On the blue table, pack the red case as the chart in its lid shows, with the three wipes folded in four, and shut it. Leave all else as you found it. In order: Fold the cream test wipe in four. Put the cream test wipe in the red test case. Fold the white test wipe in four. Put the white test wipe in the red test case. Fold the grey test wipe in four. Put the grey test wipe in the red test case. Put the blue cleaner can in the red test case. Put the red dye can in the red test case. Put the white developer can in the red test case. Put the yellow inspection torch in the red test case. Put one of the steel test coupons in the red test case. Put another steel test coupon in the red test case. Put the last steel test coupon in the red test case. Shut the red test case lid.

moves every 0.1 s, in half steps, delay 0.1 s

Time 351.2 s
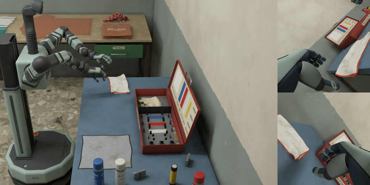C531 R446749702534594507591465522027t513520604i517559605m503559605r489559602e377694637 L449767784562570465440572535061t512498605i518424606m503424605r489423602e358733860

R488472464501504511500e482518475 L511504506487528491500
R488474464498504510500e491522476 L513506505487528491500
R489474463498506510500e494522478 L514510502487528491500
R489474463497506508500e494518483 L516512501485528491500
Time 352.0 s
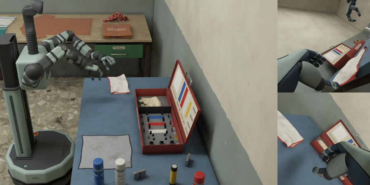C531 R441738686521598504597479515027t513520604i517559605m503559605r489559602e369700627 L455771785548551429467586539061t512498605i518424606m503424605r489423602e368739856

R491480467497504508500 L518518501490524492500
R492478468499504507500 L518518501490522492500
R491480471499504507500 L516520501488522492500
R491482471499504507500 L516518501488522492500
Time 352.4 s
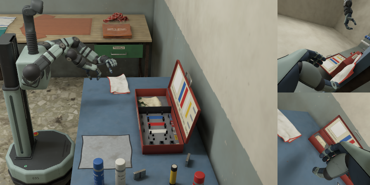C531 R440734679515599503598485512027t513520604i517559605m503559605r489559602e366700626 L459775785536542417480591537061t512498605i518424606m503424605r489423602e379750849

R492484473499504507500 L516518501490520493500
R492486473498504505500 L518518501493516494500
R494486477498504505500 L517514499495514494500
R493488479500504504500 L512514501493514494500
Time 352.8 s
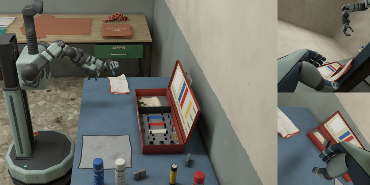C531 R438731673510599501599490510027t513520604i517559605m503559605r489559602e364700625 L463779785525534409490594533061t512498605i518424606m503424605r489423602e388768835

R494492487 L504512505493508499500
hold
L496496502
hold
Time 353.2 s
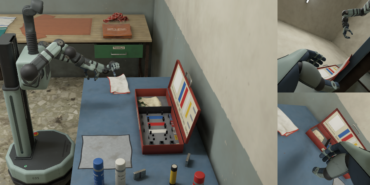C531 R437730670509600501599491508027t513520604i517559605m503559605r489559602e363699625 L464781785521531407492595530061t512498605i518424606m503424605r489423602e391775825

hold
L500496496
L500498491
L499500489
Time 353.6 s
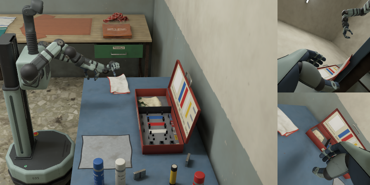C531 R437730671509600501599491508027t513520604i517559605m503559605r489559602e363699625 L464781785521531407493595530061t512498605i518424606m503424605r489423602e391775825

L499500489
L499498489
L499498487
L499498487499502498500
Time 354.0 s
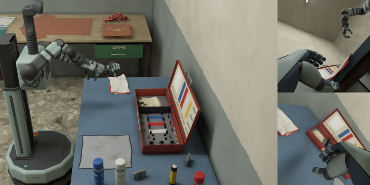C531 R437730671509600501599491508027t513520604i517559605m503559605r489559602e363699625 L465781783521531407493595530061t512498605i518424606m503424605r489423602e391775824

L499500489
L499500489500500500500
L499498489
L499498489
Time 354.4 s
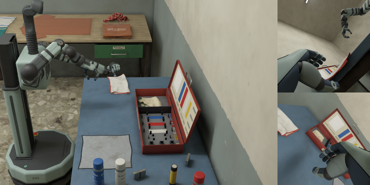C531 R437730671509600501599491508027t513520604i517559605m503559605r489559602e363699625 L465781780520530407493595530061t512498605i518424606m503424605r489423602e392775823

L499498489
L499498489
L499498489
L499500489
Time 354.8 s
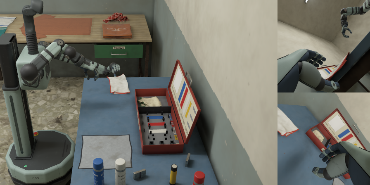C531 R437730671509600501599491508027t513520604i517559605m503559605r489559602e363699625 L466782778520530407493595530061t512498605i518424606m503424605r489423602e392775822

L499500489
L499498489
L499498489
L499498489
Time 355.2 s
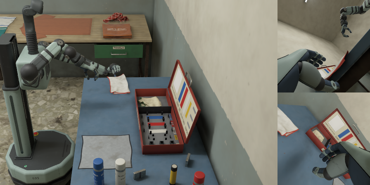C531 R437730671509600501599491508027t513520604i517559605m503559605r489559602e363699625 L466782775521530407493595530061t512498605i518424606m503424605r489423602e393775821

L499500489
L499500489
L499498489
hold
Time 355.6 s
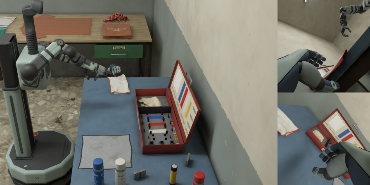C531 R437730671509600501599491508027t513520604i517559605m503559605r489559602e363699625 L467782773520531407493595530061t512498605i518424606m503424605r489423602e394775820

L497498499502500499500
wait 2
Lt500498500i500501500m500502500r500502500
Lt500495500i500504500m500505500r500505500
Lr500505500
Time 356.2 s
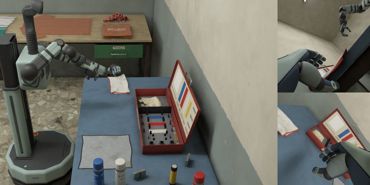C531 R437730671509600501599491508027t513520604i517559605m503559605r489559602e363699625 L467782772521531407494595531061t512497605i518424606m503424605r489423602e394775820

Lt500495500i500504500m500505500r500505500
Lt500496500i500504500m500505500r500505500
Lt500496500i500504500m500505500r500505500
Lt500496500i500504500m500505500r500505500
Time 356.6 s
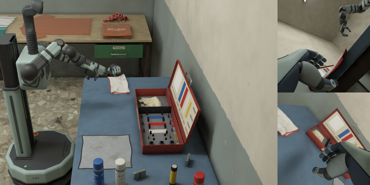C531 R437730671509600501599491508027t513520604i517559605m503559605r489559602e363699625 L467782772521531407494595531050t513492605i518429606m503430605r489429602e394775820

Lt500496500i500504500m500505500r500505500
Lt500496500i500505500m500505500r500505500
Lt500496500i500505500m500505500r500505500
Lt500496500i500505500m500505500r500505500
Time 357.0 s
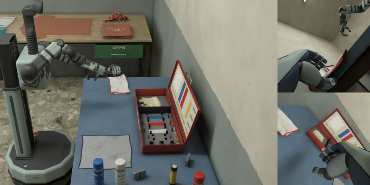C531 R437730671509600501599491508027t513520604i517559605m503559605r489559602e363699625 L467782772521531407494595531040t513487605i518434606m503436605r489436602e394775820

Lt500496500i500506500m500505500r500505500
Lt500496500i500506500m500505500r500505500
Lt500496500i500506500m500505500r500505500
Lt500495500i500506500m500505500r500505500
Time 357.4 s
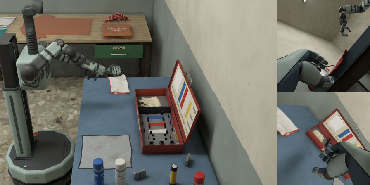C531 R437730671509600501599491508027t513520604i517559605m503559605r489559602e363699625 L467782772521531407494595531029t513483605i518441606m503442605r489442602e394775820

Lt500495500i500506500m500505500r500505500
Lt500495500i500506500m500505500r500505500
Lt500495500i500506500m500505500r500505500
Lt500495500i500507500m500505500r500505500
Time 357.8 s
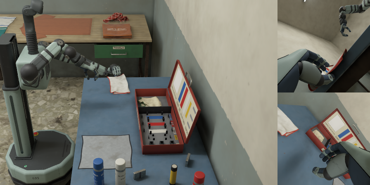C531 R437730671509600501599491508027t513520604i517559605m503559605r489559602e363699625 L467782772521531407494595531017t513478605i518448606m503448605r489448602e394775820

Lt500495500i500507500m500505500r500505500
Lt500495500i500507500m500505500r500505500
Lt500495500i500507499m500505500r500505500
Lt500495500i500507498m500506500r500505500
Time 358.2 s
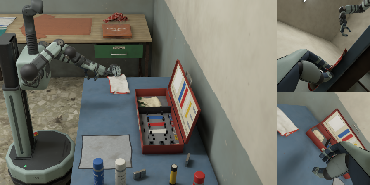C531 R437730671509600501599491508027t513520604i517559605m503559605r489559602e363699625 L467782772521531407494595531005t513472605i518455606m503454606r489453602e394775820

Lt500494500m500506500r500505500
Lt500493499m500506499r500505500
Lt500495499i499503499m500503499r500504500
L497500499t501484495i498510496m501506497
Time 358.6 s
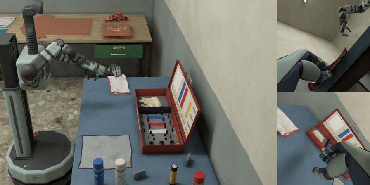C531 R437730671509600501599491508027t513520604i517559605m503559605r489559602e363699625 L467782772521531407494595530000t513471606i518458606m503458607r489459603e394775820

Lt502475490i498515493m501509495
Lt503470486i498518491m501511494
Li498518491
Lm501510494
hold
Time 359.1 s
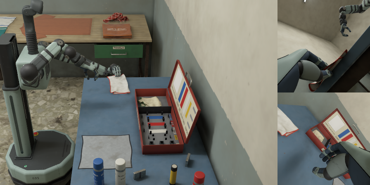C531 R437730671509600501599491508027t513520604i517559605m503559605r489559602e363699625 L467782772521531407494595530000t513469605i518457606m504458607r489461603e394775819

hold
hold
hold
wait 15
L497488495504500500500e507488501
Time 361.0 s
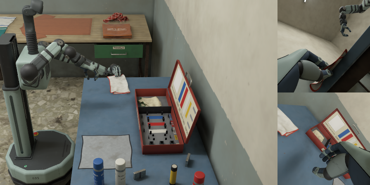C531 R437730671509600501599491508027t513520604i517559605m503559605r489559602e363699625 L467782772521531407494595530000t513469605i519458606m507458607r489461603e394775819

L496476491510500502500e508472512
L496468491512500503500
L495464489512502503500
L495462489512500503500
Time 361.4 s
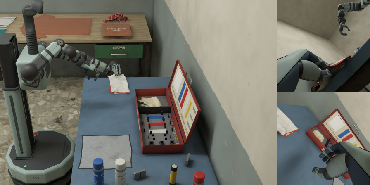C531 R438730671509600501599491508027t513520604i517559605m503559605r489559602e363699625 L467777771520538410492592537000t513469605i519458606m507459606r489462603e396769823

L495462489512500503500t502478491i497514494m497508496e501430539
L495462489517500503500t501485495i498511496m497506497e497422537
L494462487520498504500t501483494e500414524
L496462486520498506500t502480493i496512495m500507497
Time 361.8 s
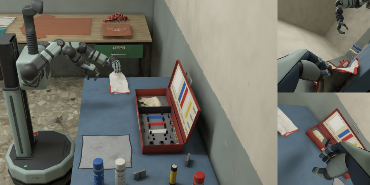C531 R437730671509600501599491508027t513520604i517559605m503559605r489559602e363699625 L467770768519549415490587548000t511469605i519460605m504459606r489462603e396753830

L497460484522498505500t503484495i497508497m500506497
L499460483522498505500
L497458484522498505500t503483494i496507497m501507497
L495458485524498504500t504484495
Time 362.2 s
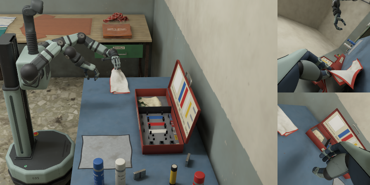C531 R437730671509600501599491508027t513520604i517559605m503559605r489559602e363699625 L467762765518563424485578561000t509469605i517460605m502459607r489462602e396734832

L496458486525498506500
L497458488523492507500
L495458489521488508500
L492458493519486509500
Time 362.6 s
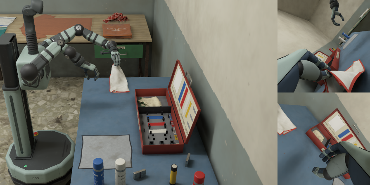C531 R438730671509600501599491508027t513520604i517559605m503559605r489559602e363699625 L466753763517576437478565573000t509469605i516461604m503459607r489462602e393717830

L492456493518484509500
L492456493518482509500
L492458493520482510500
L490458492520482510500
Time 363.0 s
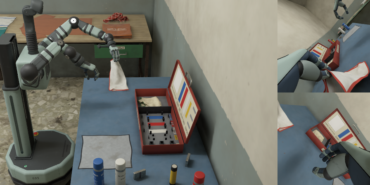C531 R437730671509600501599491508027t513520604i517559605m503559605r489559602e363699625 L465745762518585451464552578000t509469605i516461604m503459607r489462602e386702827

L490458492519482509500
L490460493519482509500
L489462496520482510500
L489464496520482510500
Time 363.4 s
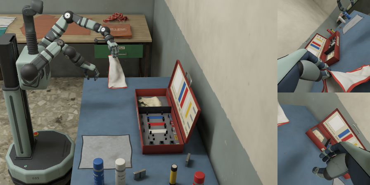C531 R437730671509600501599491508027t513520604i517559605m503559605r489559602e363699625 L463736760517593467450537578000t509469605i516461604m503459607r489462602e379689820

L489468494519482509500
L489472494518480509500
L488474499513478509500
L487476501508476507500
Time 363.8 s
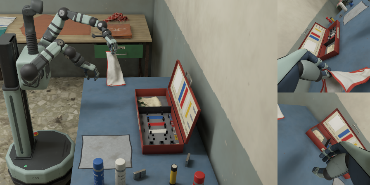C531 R437730670509600501599491508027t513520604i517559605m503559605r489559602e363699625 L461730760513598483436522574000t509469605i516461604m503458607r489462602e373681811

L485478505503474505500
L484480508503474505500
L485480509503474505500
L485480509503474505500
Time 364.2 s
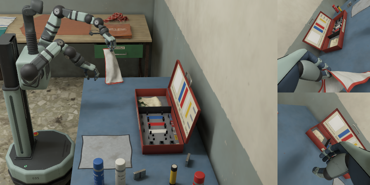C531 R437730670509600501599491508027t513520604i517559605m503559605r489559602e363699625 L459725761511599488422516561000t509469605i516461604m503458607r489462602e367676806

R498498501 L483480510503476505500
L482482513503476505500
L481484516503476505500
L481486516503476505500
